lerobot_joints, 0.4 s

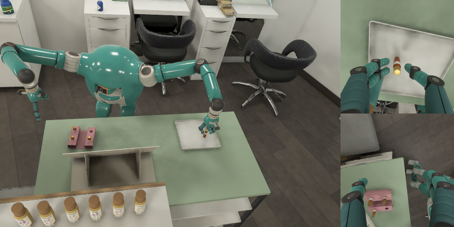R joints 140 95 -90 113 -60 97 39, 422 -292 149, -8 6 -99, -98 -17 7, 126, tips 0 -75 145, 12 74 147, -12 74 147. L joints 103 128 -86 91 -69 84 -81, 331 634 60, -1 -1 -100, 40 -92 1, 31, tips 0 24 146, 12 -24 146, -12 -24 147. Torso joints 356. Base. Camera 1370 344 1265, -69 4 -73, -9 99 13
{"right_j1.pos": 140.2, "right_j2.pos": 95.3, "right_j3.pos": -90.5, "right_j4.pos": 113.3, "right_j5.pos": -60.3, "right_j6.pos": 97.2, "right_j7.pos": 38.8, "right_grip.pos": 100, "right_thumb_x.pos": 0.0, "right_thumb_y.pos": -74.8, "right_thumb_z.pos": 145.5, "right_index_x.pos": 11.5, "right_index_y.pos": 73.6, "right_index_z.pos": 146.9, "right_middle_x.pos": -11.5, "right_middle_y.pos": 73.6, "right_middle_z.pos": 147.0, "left_j1.pos": 102.6, "left_j2.pos": 128.3, "left_j3.pos": -85.9, "left_j4.pos": 91.3, "left_j5.pos": -69.1, "left_j6.pos": 84.0, "left_j7.pos": -80.5, "left_grip.pos": 25, "left_thumb_x.pos": 0.0, "left_thumb_y.pos": 24.2, "left_thumb_z.pos": 145.6, "left_index_x.pos": 11.5, "left_index_y.pos": -24.2, "left_index_z.pos": 146.3, "left_middle_x.pos": -11.5, "left_middle_y.pos": -23.6, "left_middle_z.pos": 146.5, "t1.pos": 355.9, "forward.pos": 0.0, "left.pos": 0.0, "turn_left.pos": 0.0}

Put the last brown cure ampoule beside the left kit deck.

{"right_j1.pos": 140.2, "right_j2.pos": 95.3, "right_j3.pos": -90.5, "right_j4.pos": 113.3, "right_j5.pos": -60.4, "right_j6.pos": 97.2, "right_j7.pos": 38.8, "right_grip.pos": 100, "right_thumb_x.pos": 0.0, "right_thumb_y.pos": -74.8, "right_thumb_z.pos": 145.5, "right_index_x.pos": 11.5, "right_index_y.pos": 72.9, "right_index_z.pos": 146.9, "right_middle_x.pos": -11.5, "right_middle_y.pos": 73.5, "right_middle_z.pos": 147.1, "left_j1.pos": 102.3, "left_j2.pos": 128.3, "left_j3.pos": -86.7, "left_j4.pos": 91.6, "left_j5.pos": -69.0, "left_j6.pos": 82.8, "left_j7.pos": -80.5, "left_grip.pos": 18, "left_thumb_x.pos": 0.0, "left_thumb_y.pos": 19.2, "left_thumb_z.pos": 145.6, "left_index_x.pos": 11.5, "left_index_y.pos": -20.2, "left_index_z.pos": 146.3, "left_middle_x.pos": -11.5, "left_middle_y.pos": -18.3, "left_middle_z.pos": 147.1, "t1.pos": 355.9, "forward.pos": -0.1, "left.pos": 0.1, "turn_left.pos": 0.0}
